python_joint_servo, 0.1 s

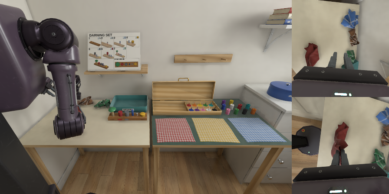R joints -19 -6 -16 122 37 -91 -110, 376 -115 1017, 19 24 -95, 98 -9 17, 5. L joints 7 -6 -15 99 -20 -78 95, 546 23 1059, 43 -26 -87, 75 -44 50, 22. Torso joints 944. Base. Camera -467 -350 1482, 84 -26 -48, -30 -95 -2
right.servo_j([-0.334, -0.097, -0.285, 2.129, 0.642, -1.589, -1.920])
right.gripper.move(0.005)
left.servo_j([0.128, -0.104, -0.262, 1.727, -0.348, -1.358, 1.653])
left.gripper.move(0.022)
torso.move(0.944)
base.move(0.000, 0.000, 0.000)

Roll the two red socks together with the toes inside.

right.servo_j([-0.327, -0.019, -0.323, 2.140, 0.650, -1.467, -1.870])
right.gripper.move(0.000)
left.servo_j([0.127, -0.104, -0.262, 1.728, -0.348, -1.358, 1.653])
